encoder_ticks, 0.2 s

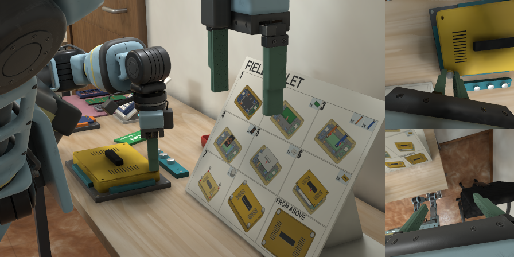R joints 45 132 18 102 138 -103 22, 365 -404 1102, -1 -1 -100, 0 -100 1, 110. L joints 121 40 -78 117 90 -100 -123, 462 157 811, 0 0 -100, 34 94 0, 16. Torso joints 251. Base. Camera 21 -1011 1283, 40 87 -31, 90 -43 -3
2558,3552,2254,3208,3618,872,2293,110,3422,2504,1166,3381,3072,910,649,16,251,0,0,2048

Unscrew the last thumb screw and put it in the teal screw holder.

2558,3552,2253,3209,3618,873,2294,110,3427,2505,1158,3381,3075,916,839,9,252,0,0,2048
